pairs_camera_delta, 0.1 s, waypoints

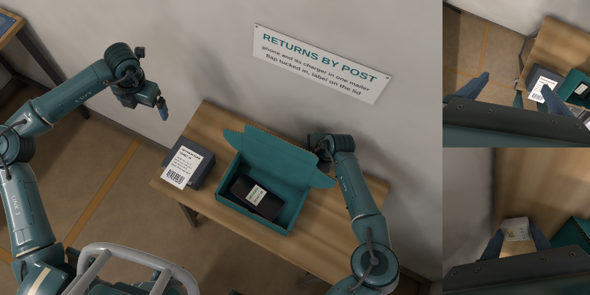R 248 34 1095, -19 18 97, -5 98 -19, 54. L -206 -104 981, 4 40 92, 93 33 -18, 110. Base. Camera 1055, -4 -40 -92

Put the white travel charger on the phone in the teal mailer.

R: position x=+15 y=-12 z=-47 rotation rx=-0.1 ry=-0.1 rz=+0.1 grip=-6 | L: position x=+0 y=+0 z=+0 | base forward=+0 left=+0 turn_left=+0.0
